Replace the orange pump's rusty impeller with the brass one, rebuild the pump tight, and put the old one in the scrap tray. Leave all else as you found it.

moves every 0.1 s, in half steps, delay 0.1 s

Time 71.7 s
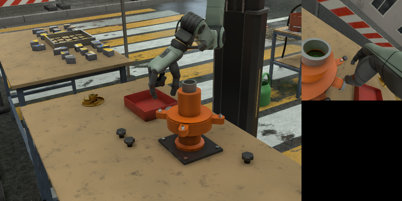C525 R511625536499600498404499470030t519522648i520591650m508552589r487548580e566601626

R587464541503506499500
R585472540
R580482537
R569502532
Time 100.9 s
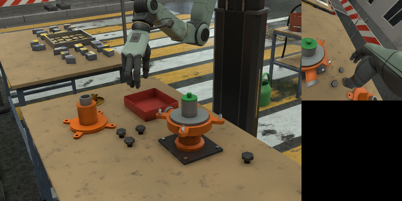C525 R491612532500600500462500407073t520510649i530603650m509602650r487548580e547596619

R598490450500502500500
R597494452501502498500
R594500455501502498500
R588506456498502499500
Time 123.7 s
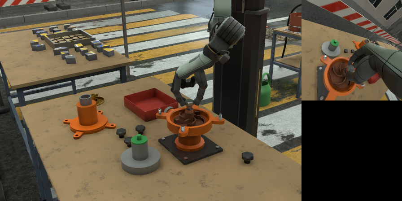C525 R527626514500600500401500515026t519533648i531578650m508578649r487548574e568589598

R500500500500424500500t502516496i499491498m500493498r500501497
R500500500498420499500t502518495i498490497m500492497r500501497
R500500500498422499500r500501497
R500500500500426500500r500501497
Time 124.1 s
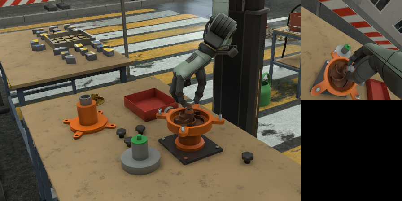C525 R527626514500600500406500466026t520533648i531578650m508578649r487549571e568595609

R500500500500428500500
R502500501498430499500
R502500501498430499500r500502499
R500500500500430500500
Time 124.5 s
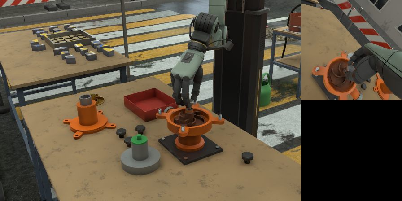C525 R527626514500600500444500417025t520533648i530578650m508578649r487550568e563599618

R502500501500430500500
R503500499500432500500
R503500499500430500500
R502500501501428498500
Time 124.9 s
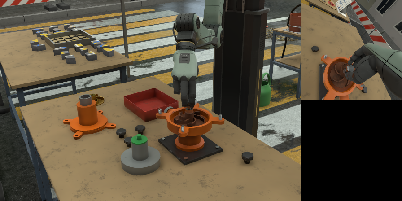C525 R527626514499600500494500400025t520533648i530578650m508578649r487552567e557597617

R502500501501428498500
R502500501501426498500
R502500501500422500500
R502502501500418500500
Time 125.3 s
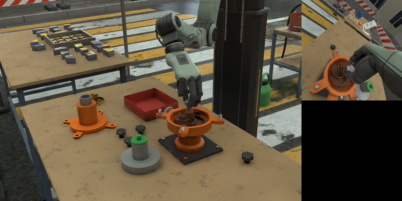C525 R527626514500600500548500412025t519533648i530578650m508578649r487552567e548591608

R502502501500418500500
R502500501501418498500
R500500500503424499500
R502502501502434501500
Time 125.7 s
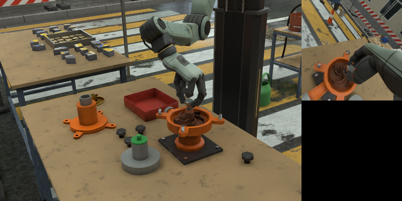C525 R527626514500600500590500457025t519533648i530578650m508577649r487552567e540578594

R502498501500454500500
R502490501500478500500
R502490501
hold
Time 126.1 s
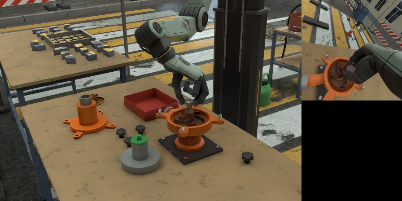C525 R527625514500600500599500485025t519533648i530578650m508577649r487552567e538572588

hold
R498498499
hold
R501490498500504500500
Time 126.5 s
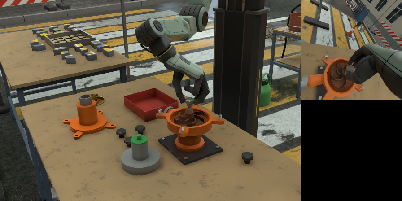C525 R527624514500600500599500485025t519533648i530578650m508577649r487552567e538572588

R503476495500508500500
R512474484500514500500
R528488467500524500500
R543512448500540500500
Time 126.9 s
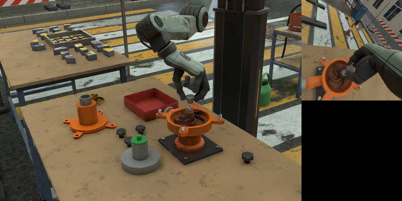C525 R529620511500600500597500476025t519533648i530578650m508577649r487552567e540573588

R553532433500556500500
R558548428498568499500
R557556430497576501500
R553562437497578501500
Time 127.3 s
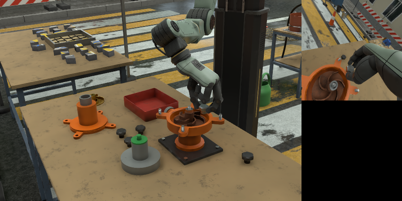C525 R540628496500600501577501437025t519533648i530578650m508577649r487552567e549579590

R545566444497574501500
R539572452497570501500
R532578462496564500500
R525584472495560502500
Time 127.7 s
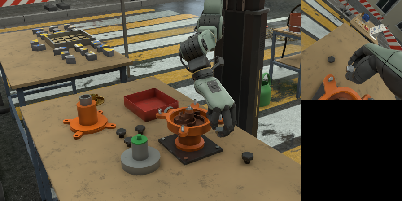C525 R550643485501600502533501406025t520533648i530578650m508577649r487552567e559585594

R516582481496552503500
R510576489497542501500
R503560495497526501500
R500544500
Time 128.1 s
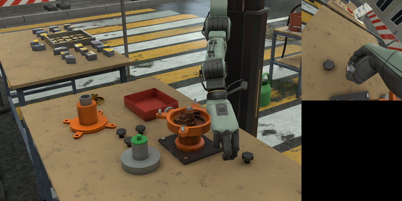C525 R553659481501600501500501400025t520533648i530578650m508577649r487552567e564585594

R497522501499502502500
R499508502
hold
hold
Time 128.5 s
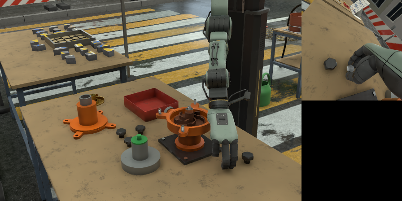C525 R553665481500600500496500400025t520533648i530578650m508577649r487552567e564585593

Rt502515496i500493498m499494498
R500502500t501506499i500497499m500498499
Rt500499500i499500500m501500500
Ri499501500m500501500
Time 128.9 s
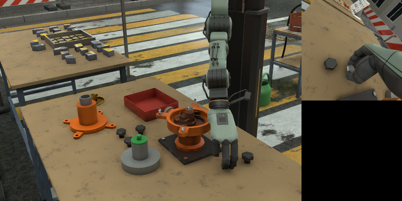C525 R553665481500600500496500400026t520532648i531578650m508578649r487552567e564585593

R499502502t500499500m500501500
Rt500499500i500501500m500501500
Rt500498500i500502500m500503500
Rt500493500i500508500m500508500r500499503
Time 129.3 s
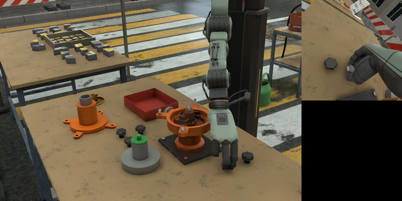C525 R553665481500600500496500400030t519530648i530580650m508579649r487552567e564585593

Rt500499500i500502500m500502500r500498506
R500486500t500498500i500503500m500503500r500497508
R500466500r500498508
R499442502
